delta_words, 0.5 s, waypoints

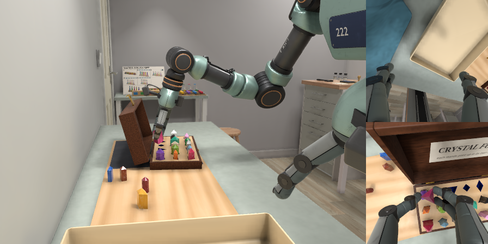R -79 230 898, -29 95 8, 3 -7 100, 21, tips 0 -19 145, 12 18 147, -12 19 146. L 161 159 255, -4 97 26, -64 -22 74, 126, tips 0 75 145, 12 -74 147, -12 -74 147. Base. Camera 348, 0 21 98, 100 0 0

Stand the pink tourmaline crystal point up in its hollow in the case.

R down 10 away 70 tipnear 2 cw 20 tipleft 6 close 14t500510497i500492497m500492497 L right 0 tipaway 0 B500499500
